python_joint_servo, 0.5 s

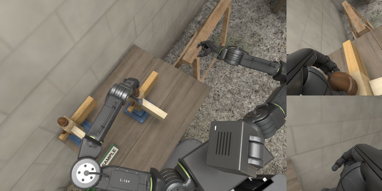R joints 31 80 -28 128 46 -53 95, 523 -291 236, 41 49 -77, 85 -51 13, 23, tips 12 15 104, 13 64 105, 6 37 62, -8 33 55, -18 33 50. L joints 127 49 -117 112 105 -47 11, 498 118 276, 0 1 -100, -67 74 1, 30, tips 12 -18 104, 20 -61 106, 5 -60 106, -8 -34 51, -17 -34 46. Torso joints 677. Base. Camera 142 232 1147, 33 -15 -93, -53 -85 -6
right.servo_j([0.545, 1.391, -0.485, 2.231, 0.805, -0.933, 1.663])
right.gripper.move(0.023)
right.move_thumb(0.012, 0.015, 0.104)
right.move_index(0.013, 0.064, 0.105)
right.move_middle(0.006, 0.037, 0.062)
right.move_ring(-0.008, 0.033, 0.055)
right.move_little(-0.018, 0.033, 0.050)
left.servo_j([2.213, 0.851, -2.047, 1.957, 1.837, -0.825, 0.197])
left.gripper.move(0.030)
left.move_thumb(0.012, -0.018, 0.104)
left.move_index(0.020, -0.061, 0.106)
left.move_middle(0.005, -0.060, 0.106)
left.move_ring(-0.008, -0.034, 0.051)
left.move_little(-0.017, -0.034, 0.046)
torso.move(0.677)
base.move(0.000, 0.000, 0.000)

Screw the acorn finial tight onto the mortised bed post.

right.servo_j([0.552, 1.385, -0.484, 2.236, 0.805, -0.946, 1.662])
right.move_thumb(0.012, 0.015, 0.105)
right.move_little(-0.018, 0.033, 0.049)
left.servo_j([1.942, 0.772, -1.800, 1.593, 2.371, -1.222, -1.003])
left.gripper.move(0.015)
left.move_thumb(0.014, -0.034, 0.100)
left.move_index(0.019, -0.046, 0.102)
left.move_middle(0.005, -0.046, 0.101)
left.move_ring(-0.008, -0.035, 0.049)
left.move_little(-0.018, -0.034, 0.044)
torso.move(0.676)
